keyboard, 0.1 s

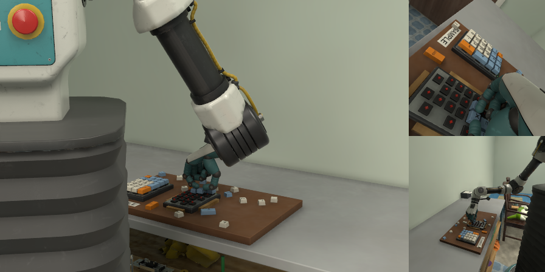R -11 440 1288, 0 100 0, -82 0 57, 4, tips 17 32 106, 18 58 108, 6 43 72, -10 41 64, -22 39 58. Base. Camera 485, 0 22 97, 100 1 0

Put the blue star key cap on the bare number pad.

> x1
